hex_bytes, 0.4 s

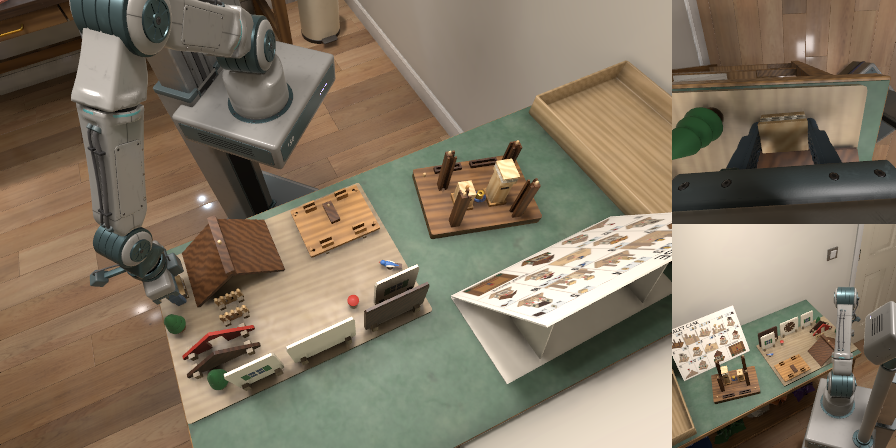R -392 817 312, 0 100 0, -45 0 90, 47. Base. Camera 841, -5 87 49, 100 6 0

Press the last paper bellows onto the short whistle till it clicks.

8007FD78D8017F8801A9C800800800
